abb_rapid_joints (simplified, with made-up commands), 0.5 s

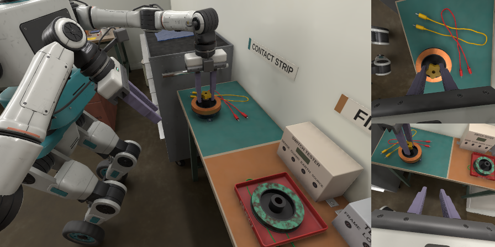R joints 62 44 -50 136 -119 100 53, 431 -132 857, 48 20 -85, 38 -92 0, 39. L joints 83 11 -77 61 -102 97 -27, 570 70 779, 0 0 -100, 97 26 0, 37. Torso joints 215. Base. Camera 583 -552 1176, -12 76 -64, 99 9 -7
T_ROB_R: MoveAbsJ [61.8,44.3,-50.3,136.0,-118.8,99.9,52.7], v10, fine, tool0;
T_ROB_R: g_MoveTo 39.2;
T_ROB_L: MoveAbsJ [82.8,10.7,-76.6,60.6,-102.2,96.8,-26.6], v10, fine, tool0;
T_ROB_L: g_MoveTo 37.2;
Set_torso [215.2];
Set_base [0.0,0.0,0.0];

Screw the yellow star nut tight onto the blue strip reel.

T_ROB_R: MoveAbsJ [61.7,44.3,-50.4,136.0,-118.9,99.9,52.7], v10, fine, tool0;
T_ROB_L: MoveAbsJ [83.5,11.1,-78.1,60.7,-100.8,96.0,-87.7], v20, fine, tool0;
T_ROB_L: g_MoveTo 27.7;
Set_base [-0.1,0.0,0.0];
